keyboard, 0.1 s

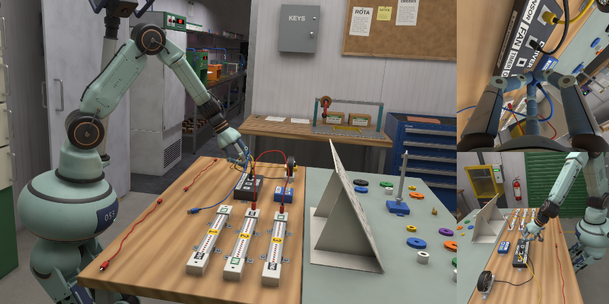R 83 439 1557, 58 81 -10, 79 -58 -18, 8, tips 0 -9 144, 12 4 145, -13 4 145. Base. Camera 561, 1 25 97, 100 -5 0

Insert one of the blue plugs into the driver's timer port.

> d3 f8 s1 x8 index 0 1 0 middle 0 1 0
